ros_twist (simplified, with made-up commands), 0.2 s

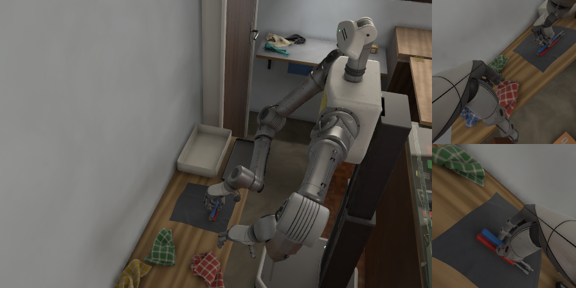R 487 167 28, 0 1 -100, 99 11 0, 9, tips 16 38 135, 25 64 135, 7 63 135, -11 60 131. L 321 417 159, 0 0 -100, -99 17 0, 104, tips 9 10 133, 25 -112 135, 6 -113 135, -11 -113 131. Base. Camera 178 1222 1371, 21 -72 -66, -96 -29 1

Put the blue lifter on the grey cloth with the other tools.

right_twist: {linear: {x: 0.000, y: 0.000, z: 0.000}, angular: {x: 0.00, y: 0.00, z: 0.00}}
right_gripper: {position: 0.000}
right_thumb: {thumb_x: 0.000, thumb_y: -0.065, thumb_z: 0.020}
right_index: {index_x: 0.005, index_y: 0.027, index_z: 0.008}
right_middle: {middle_x: 0.006, middle_y: 0.015, middle_z: 0.003}
right_ring: {ring_x: -0.002, ring_y: 0.009, ring_z: 0.005}
left_twist: {linear: {x: 0.000, y: 0.000, z: 0.000}, angular: {x: 0.00, y: 0.00, z: 0.00}}
left_gripper: {position: 0.104}
left_thumb: {thumb_x: 0.000, thumb_y: 0.000, thumb_z: 0.000}
left_index: {index_x: 0.000, index_y: 0.000, index_z: 0.000}
left_middle: {middle_x: 0.000, middle_y: 0.000, middle_z: 0.000}
left_ring: {ring_x: 0.000, ring_y: 0.000, ring_z: 0.000}
cmd_vel: {linear: {x: 0.000, y: 0.000}, angular: {z: 0.00}}
